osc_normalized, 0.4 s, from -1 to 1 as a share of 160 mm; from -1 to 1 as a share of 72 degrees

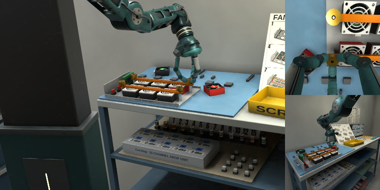R 483 -265 951, -1 0 -100, 72 69 0, 20, tips 0 -18 152, 16 9 152, -16 9 152. Base. Camera -959 -509 1444, 90 27 -35, 25 -96 -11

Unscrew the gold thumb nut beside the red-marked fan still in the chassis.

[-0.006, 0.003, 0.001, 0.007, 0.001, 0.710, 0.94, 0.000, 0.024, -0.011, -0.023, -0.017, -0.017, 0.030, -0.018, -0.016, 0.000, 0.000, 0.000]
